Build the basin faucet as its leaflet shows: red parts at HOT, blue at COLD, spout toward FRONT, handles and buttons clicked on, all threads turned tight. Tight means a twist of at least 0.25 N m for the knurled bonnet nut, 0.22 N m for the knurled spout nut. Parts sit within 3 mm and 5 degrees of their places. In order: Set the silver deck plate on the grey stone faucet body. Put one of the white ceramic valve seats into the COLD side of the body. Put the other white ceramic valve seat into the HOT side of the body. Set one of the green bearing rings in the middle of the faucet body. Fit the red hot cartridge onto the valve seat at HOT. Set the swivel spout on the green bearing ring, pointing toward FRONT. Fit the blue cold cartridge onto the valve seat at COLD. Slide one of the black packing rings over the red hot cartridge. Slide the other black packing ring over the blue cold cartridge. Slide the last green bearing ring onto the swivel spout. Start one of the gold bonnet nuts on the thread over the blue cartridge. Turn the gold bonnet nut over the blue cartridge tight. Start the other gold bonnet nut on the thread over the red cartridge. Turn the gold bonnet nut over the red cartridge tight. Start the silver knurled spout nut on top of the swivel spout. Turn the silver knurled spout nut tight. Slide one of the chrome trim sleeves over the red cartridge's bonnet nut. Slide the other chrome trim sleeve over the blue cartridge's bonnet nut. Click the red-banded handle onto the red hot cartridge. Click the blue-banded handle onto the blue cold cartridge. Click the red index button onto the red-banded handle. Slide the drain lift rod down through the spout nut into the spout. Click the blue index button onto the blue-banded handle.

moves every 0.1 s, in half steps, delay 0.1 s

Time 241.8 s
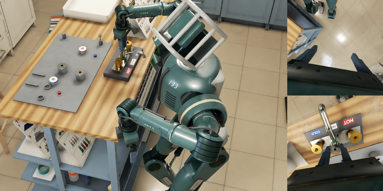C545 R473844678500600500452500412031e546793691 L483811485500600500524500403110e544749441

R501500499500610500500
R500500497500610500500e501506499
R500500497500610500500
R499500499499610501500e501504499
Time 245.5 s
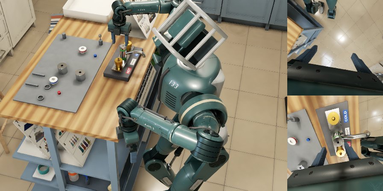C545 R468836676500600500596500473062e542791692 L483811485500600500524500403110e544749441

R399516480500472500500e395504504
R396524480499474501500
R396526480501474501500
R397526478501474501500
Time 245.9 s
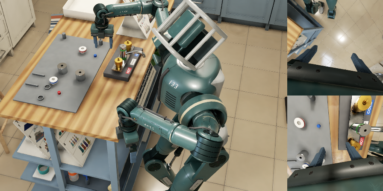C545 R446839672500600500600500494067e519791693 L483811485500600500524500403110e544749441

R396526477499474501500
R396526480499474501500
R396524480501474501500
R396524480501474501500e405504453
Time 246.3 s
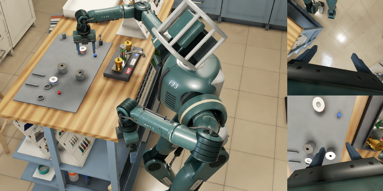C545 R423844668501600500599499513067e497793688 L483811485500600500524500403110e544749441

R396526480501474501500e409504442
R397524481500474503500e413504435
R406526481500476503500
R427524487501480501500
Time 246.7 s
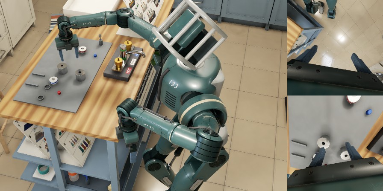C545 R401850664501600499595499532067e477794675 L483811485500600500524500403110e544749441

R453524492501486501500
R477516498
R493506502500498503500
hold
